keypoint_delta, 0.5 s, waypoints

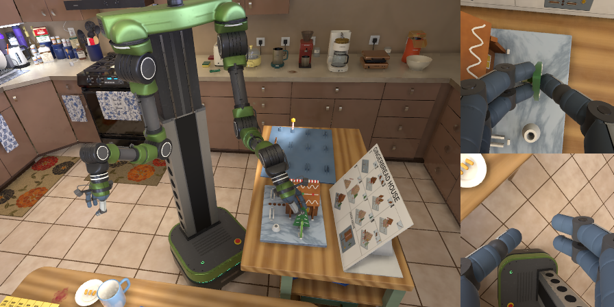R -566 782 795, -45 89 4, -62 -34 70, 29, tips 0 -24 146, 12 22 147, -12 23 147. L 214 801 760, 52 85 -1, -13 7 -99, 3, tips 0 10 146, 12 -10 146, -12 -10 147. Base. Camera 942, -3 57 82, 100 6 0

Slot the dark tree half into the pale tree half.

R500500500503502497497499503t500500500i500500500m500500500 L500514500500499504498500495t500493497i500506498m500507498 B500500500
